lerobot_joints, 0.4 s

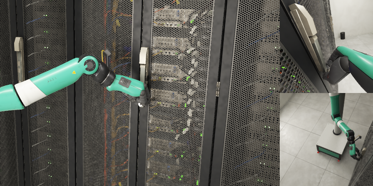R joints -45 5 109 -7 -59 66, 517 468 957, 5 68 -73, 100 -8 -1, 4, tips 21 41 152, 24 74 154, 9 56 79. Camera 1004 -696 1301, -38 89 -24, 92 40 4
{"j1.pos": -45.3, "j2.pos": 4.6, "j3.pos": 108.7, "j4.pos": -7.1, "j5.pos": -59.5, "j6.pos": 65.7, "grip.pos": 3, "thumb_x.pos": 20.9, "thumb_y.pos": 40.6, "thumb_z.pos": 152.4, "index_x.pos": 24.2, "index_y.pos": 73.5, "index_z.pos": 154.4, "middle_x.pos": 8.7, "middle_y.pos": 55.5, "middle_z.pos": 78.6}

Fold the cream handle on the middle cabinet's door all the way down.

{"j1.pos": -45.5, "j2.pos": 4.6, "j3.pos": 108.3, "j4.pos": -6.9, "j5.pos": -58.4, "j6.pos": 65.9, "grip.pos": 1, "thumb_x.pos": 20.1, "thumb_y.pos": 40.2, "thumb_z.pos": 152.3, "index_x.pos": 23.9, "index_y.pos": 73.8, "index_z.pos": 154.5, "middle_x.pos": 8.7, "middle_y.pos": 55.6, "middle_z.pos": 78.6}
